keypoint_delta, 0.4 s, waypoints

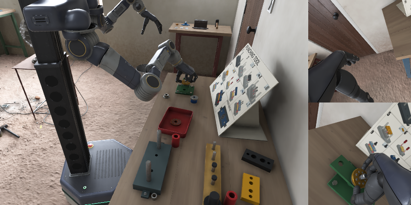R 180 559 1033, 0 100 0, 100 0 -3, 28, tips 16 18 107, 16 76 108, 6 46 62, -10 43 56, -22 42 51. L -16 373 1382, 0 100 0, -99 0 -16, 96, tips 15 12 123, 21 -106 124, 4 -106 125, -13 -107 122, -28 -104 102. Base. Camera 1425, 0 55 83, 100 0 0

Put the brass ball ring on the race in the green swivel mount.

R499501500493501501507501500t499495503i499505503m500500501r500500500l501500501 L500500500501500500501500500 B500500500
